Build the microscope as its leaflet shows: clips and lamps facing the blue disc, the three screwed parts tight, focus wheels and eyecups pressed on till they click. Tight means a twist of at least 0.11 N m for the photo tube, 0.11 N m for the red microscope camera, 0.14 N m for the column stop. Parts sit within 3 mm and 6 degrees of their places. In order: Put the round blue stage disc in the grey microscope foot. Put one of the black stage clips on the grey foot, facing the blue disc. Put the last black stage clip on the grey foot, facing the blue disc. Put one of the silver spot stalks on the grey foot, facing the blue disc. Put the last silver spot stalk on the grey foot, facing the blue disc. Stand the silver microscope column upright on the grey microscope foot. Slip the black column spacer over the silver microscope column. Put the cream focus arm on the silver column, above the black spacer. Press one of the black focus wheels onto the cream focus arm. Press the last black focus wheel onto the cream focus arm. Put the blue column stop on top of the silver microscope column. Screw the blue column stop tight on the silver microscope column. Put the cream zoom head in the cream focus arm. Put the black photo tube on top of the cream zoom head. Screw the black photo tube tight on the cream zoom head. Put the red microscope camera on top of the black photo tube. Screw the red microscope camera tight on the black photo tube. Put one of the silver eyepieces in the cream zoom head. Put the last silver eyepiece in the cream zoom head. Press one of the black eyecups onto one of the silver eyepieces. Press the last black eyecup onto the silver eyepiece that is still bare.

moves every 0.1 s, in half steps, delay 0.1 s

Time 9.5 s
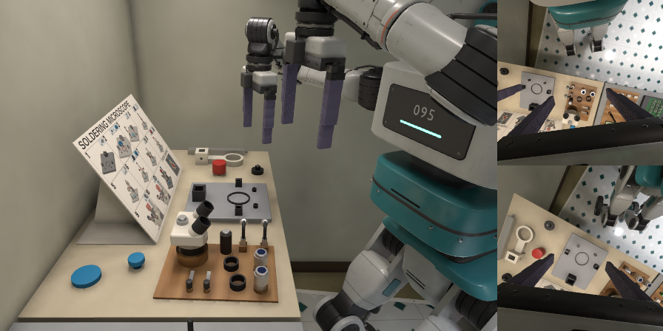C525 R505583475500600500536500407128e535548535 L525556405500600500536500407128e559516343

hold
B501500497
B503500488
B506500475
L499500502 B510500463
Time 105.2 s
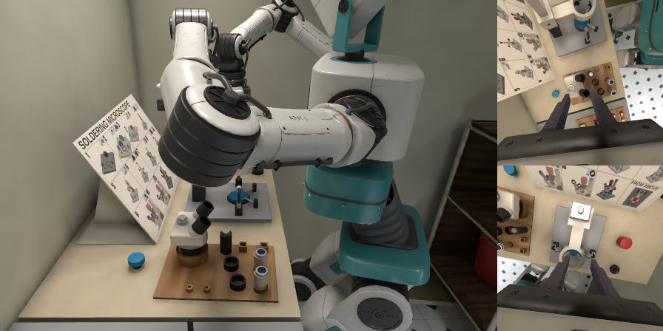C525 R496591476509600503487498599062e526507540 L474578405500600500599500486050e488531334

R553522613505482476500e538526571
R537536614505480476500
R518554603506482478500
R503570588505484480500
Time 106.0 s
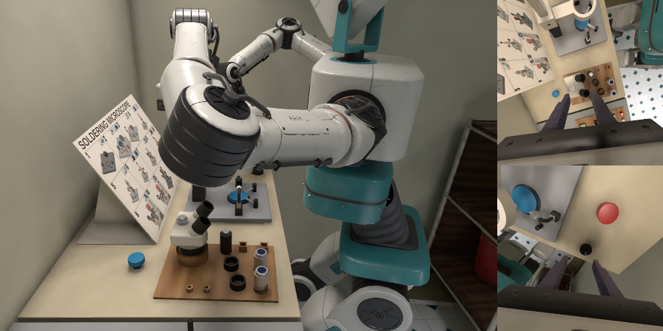C525 R505613513535593512465501594062e530525556 L474578405500600500599500486050e488531334

R503540512
R507528508502500501500e499506502
R505516503
hold
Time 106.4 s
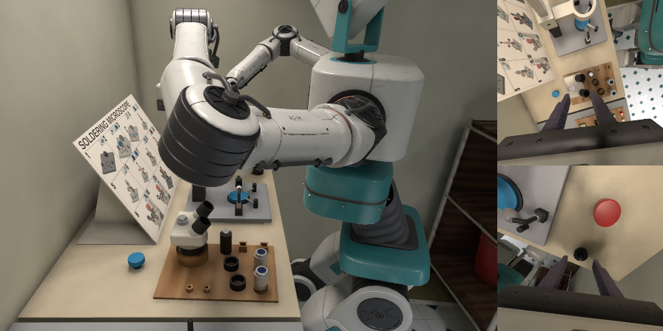C525 R506621516535593513464500593062e529527557 L474578405500600500599500486050e488531334

hold
hold
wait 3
R505516503
R511534505
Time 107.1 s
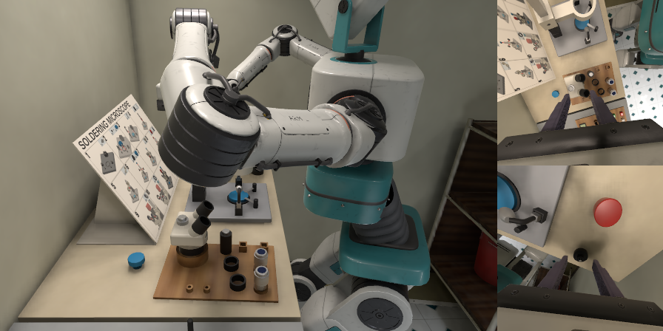C525 R506622516535593514464500593062e529528557 L474578405500600500599500486050e488531334

R514542507498498499500
R513538506
R512530503
R509522504
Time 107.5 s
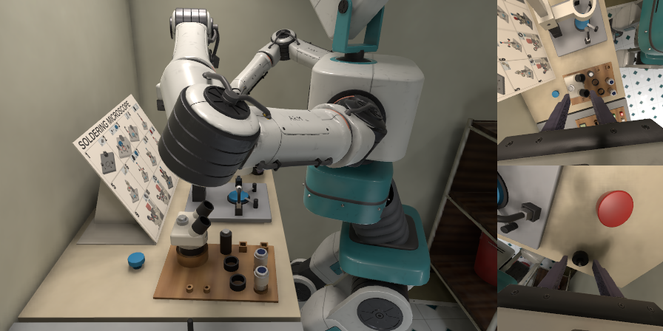C525 R509630517535593513463501593062e529532558 L474578405500600500599500486050e488531334

R504512502
hold
hold
R500500500500500500460
R500500500500500500460
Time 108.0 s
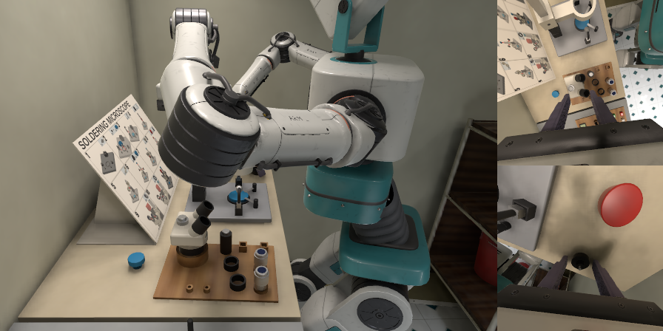C525 R510633518535593513463501593062e529533558 L474578405500600500599500486050e488531334

R500500500500500500460
R500500500500500500460
R500500500500500500460
R500498500500500500490
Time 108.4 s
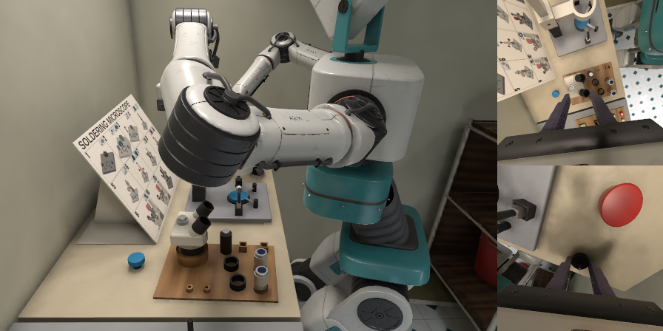C525 R510633518535593513463501593042e529533558 L474578405500600500599500486050e488531334

R500498500500500500490
R500500500500500500490
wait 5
R497472496 L506484520502498501516
R494442489498500499500 L512462545508494502500
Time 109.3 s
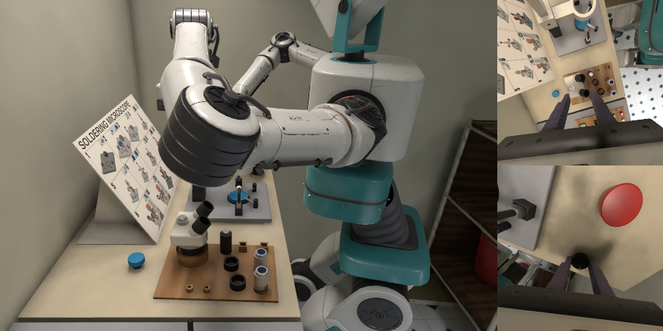C525 R510632518535593513463501593042e529532558 L474577406500600500599500486050e487530335

R486420465487502494500e505466494 L515438571521484503500
R476406438475504488500 L519422586531474504500
R468404417462504482500 L521414587536472504500
R467410405452506480500 L522416585537474502500
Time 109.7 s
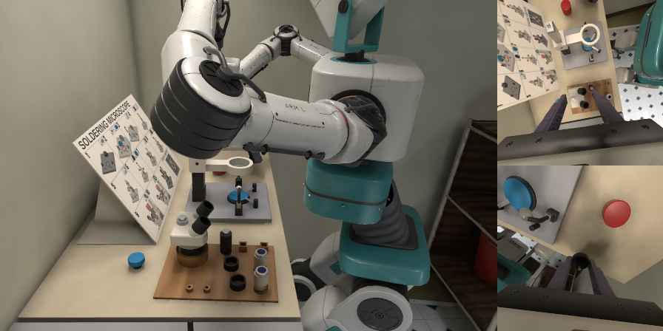C525 R505613507540592500465515593042e529527556 L478563422496598517600504501066e485523341

R463412399446508479500 L519430582534478498500e503468517
R460412397445508481500 L513448577528482497500
R458414396445508481500 L509478566519488498500
R458416396444510483500 L504506553512492499500
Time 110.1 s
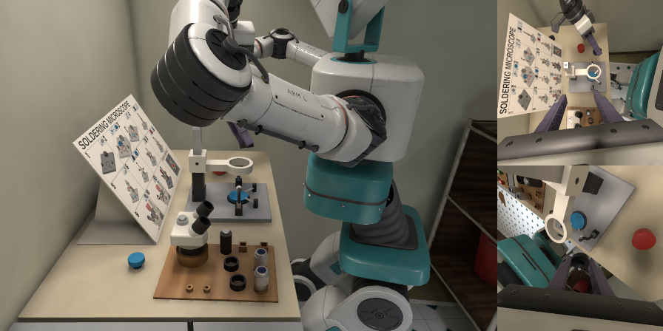C525 R497593485552577463475555580042e522533551 L482549439492592538598501518066e484517346

R458416401445510485500e470530470 L501524536
R461418409450510488500 L498526519
R465426420459510489500 L499514506
R468436432468510494500 L499504502
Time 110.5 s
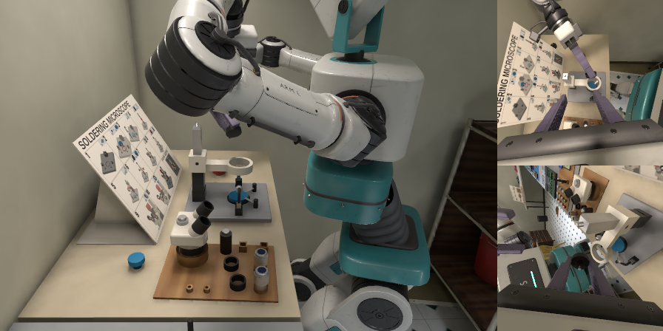C525 R488574464556551435487583554042e516539544 L482553446491591541598500520066e482517349

R474448446478508496500
R480458458488504497500
R484468468495502497500
R490478480
